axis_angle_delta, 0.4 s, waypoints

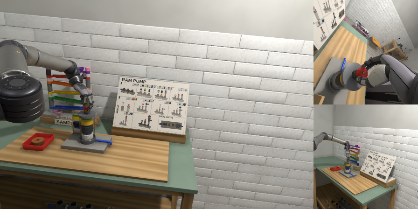R 474 -355 228, 0 0 -100, -82 -57 0, 27, tips 13 21 104, 20 59 105, 5 61 105, -8 34 52. Base. Camera -521 -266 611, 85 -40 -34, -40 -91 9

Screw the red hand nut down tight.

position: 0.0 -0.1 -0.1; rotation: 0.00 -0.01 -1.00 53.2; gripper: 1.1; thumb: 0.2 2.2 -0.8; index: -0.1 -1.2 -0.3; middle: 0.0 -1.3 -0.4; ring: 0.0 0.0 -0.3
base: 0.0 0.0 0.0
